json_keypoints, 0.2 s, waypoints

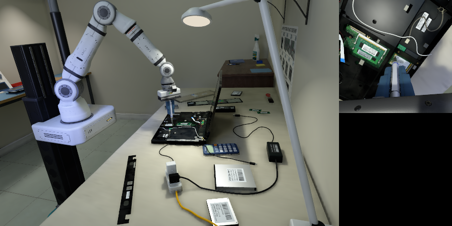R 499 218 95, 0 0 -100, -69 -73 0, 11. Base. Camera 962 -798 505, -39 85 -35, 92 39 -9
{"arm": {"points": [499.2, 218.2, 215.2, 510.1, 229.7, 95.2, 488.5, 207.0, 95.2]}, "base": [0.0, 0.0, 0.000]}

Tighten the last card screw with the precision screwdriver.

{"arm": {"points": [497.9, 215.4, 214.9, 500.3, 225.3, 95.0, 495.6, 205.9, 94.9]}, "base": [0.1, 0.0, 0.000]}
